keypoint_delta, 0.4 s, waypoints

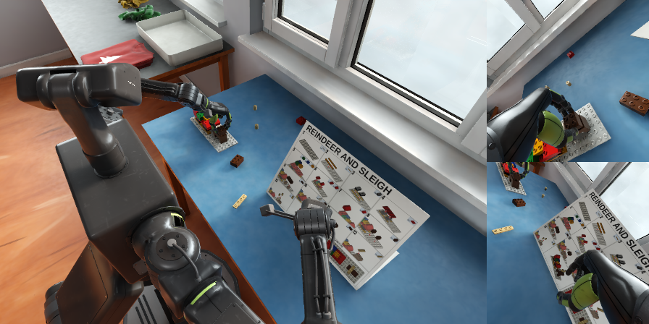R 152 730 395, 1 100 0, 36 0 93, 22, tips 15 21 124, 15 72 125, 6 43 74, -10 40 66, -21 39 60. L -107 799 880, 1 100 -1, -83 0 -56, 26, tips 15 -25 124, 23 -65 125, 6 -66 125, -10 -43 56, -22 -42 51. Base. Camera 875, -2 75 66, 100 2 0

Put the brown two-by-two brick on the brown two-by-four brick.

R500500500499500496502500504t500501500i500499500m499500500r500500500l501500499 L501508500511499508487499491t503475492i498514496m500512495r500500500l501501501 B500500500
